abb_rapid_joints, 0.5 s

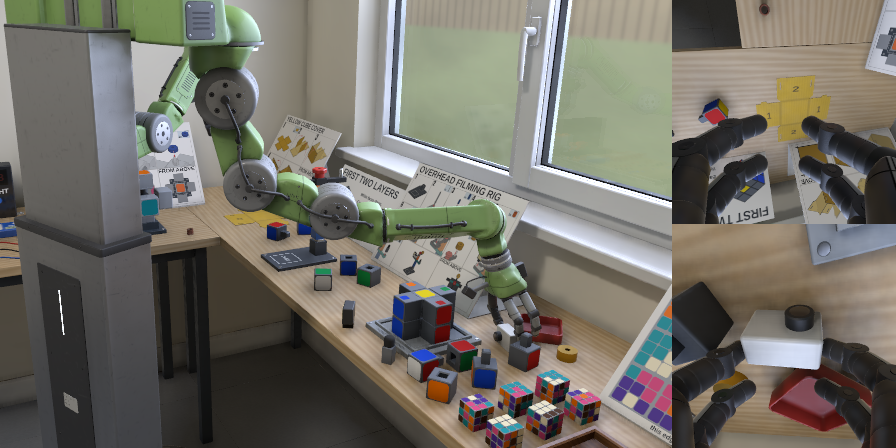R joints 50 14 43 36 150 85 54, 456 -668 38, 17 -33 -93, 62 77 -16, 54, tips 18 -35 147, 18 36 147, -18 33 146, -18 -32 147. L joints 15 -2 88 47 120 147 -12, 565 326 310, 33 9 -94, 42 87 24, 26, tips 19 21 146, 18 -21 146, -18 -21 147, -18 21 146. Torso joints 668. Base. Camera -825 -1107 680, 77 56 -31, 59 -81 3
T_ROB_R: MoveAbsJ [49.6,14.2,43.5,35.7,150.3,85.4,53.8], vmax, fine, tool0;
T_ROB_R: g_MoveTo 54.3;
T_ROB_R: Set_thumb [18.2,-34.8,146.7];
T_ROB_R: Set_index [18.4,35.6,147.0];
T_ROB_R: Set_middle [-18.4,33.5,146.5];
T_ROB_R: Set_ring [-18.4,-32.5,146.7];
T_ROB_L: MoveAbsJ [14.8,-2.3,87.6,47.1,120.3,147.0,-11.9], vmax, fine, tool0;
T_ROB_L: g_MoveTo 26.4;
T_ROB_L: Set_thumb [18.6,21.0,146.1];
T_ROB_L: Set_index [18.4,-21.3,146.5];
T_ROB_L: Set_middle [-18.4,-21.3,146.7];
T_ROB_L: Set_ring [-18.4,20.8,146.2];
Set_torso [667.5];
Set_base [0.0,0.0,0.0];

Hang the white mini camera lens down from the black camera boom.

T_ROB_R: MoveAbsJ [49.5,12.3,46.9,37.4,149.5,89.0,51.8], vmax, fine, tool0;
T_ROB_R: g_MoveTo 36.0;
T_ROB_R: Set_thumb [18.3,-13.6,141.2];
T_ROB_R: Set_index [18.4,6.4,138.6];
T_ROB_R: Set_middle [-18.4,8.4,139.5];
T_ROB_R: Set_ring [-18.4,-7.4,140.0];
T_ROB_L: MoveAbsJ [14.9,-2.3,87.6,47.1,120.4,147.0,-12.0], vmax, fine, tool0;
T_ROB_L: Set_thumb [18.6,21.4,145.6];
T_ROB_L: Set_index [18.4,-21.3,147.0];
T_ROB_L: Set_middle [-18.4,-21.2,146.7];
T_ROB_L: Set_ring [-18.4,20.6,145.8];
Set_base [0.0,-0.2,0.0];
